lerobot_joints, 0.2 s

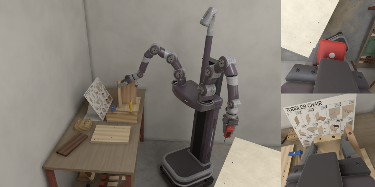R joints 33 30 21 108 -5 -39 2, 525 -477 1028, 75 -43 -50, -49 -87 0, 70. L joints 86 12 23 123 0 21 -35, 83 474 970, 0 0 -100, 77 -64 0, 46. Torso joints 747. Base. Camera 1166 1357 1908, -38 -81 -45, -91 42 0
{"right_j1.pos": 33.1, "right_j2.pos": 30.1, "right_j3.pos": 21.2, "right_j4.pos": 107.5, "right_j5.pos": -4.9, "right_j6.pos": -38.7, "right_j7.pos": 2.0, "right_grip.pos": 74, "left_j1.pos": 85.5, "left_j2.pos": 12.4, "left_j3.pos": 23.4, "left_j4.pos": 123.2, "left_j5.pos": 0.1, "left_j6.pos": 20.8, "left_j7.pos": -35.2, "left_grip.pos": 49, "t1.pos": 747.3, "forward.pos": 0.0, "left.pos": 0.0, "turn_left.pos": 0.0}

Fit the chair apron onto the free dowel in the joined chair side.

{"right_j1.pos": 33.1, "right_j2.pos": 31.2, "right_j3.pos": 21.4, "right_j4.pos": 106.7, "right_j5.pos": -4.9, "right_j6.pos": -38.9, "right_j7.pos": 2.0, "right_grip.pos": 63, "left_j1.pos": 85.5, "left_j2.pos": 12.1, "left_j3.pos": 23.3, "left_j4.pos": 123.4, "left_j5.pos": 0.1, "left_j6.pos": 20.9, "left_j7.pos": -35.1, "left_grip.pos": 38, "t1.pos": 747.2, "forward.pos": 0.1, "left.pos": -0.1, "turn_left.pos": 0.0}
